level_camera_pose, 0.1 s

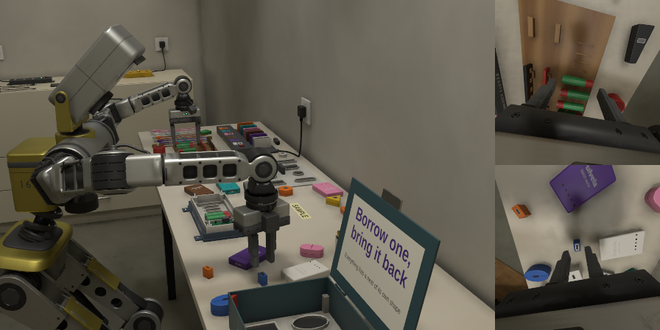R 17 570 1135, 0 100 0, 86 0 50, 28. L -241 574 2118, 0 100 0, -97 0 -23, 78. Base. Camera 1430, -1 30 95, 100 3 0
R504643534500600500586500550028 L440644780500600500403500477078 B500500500

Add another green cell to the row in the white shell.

L440644779500600500403500476078
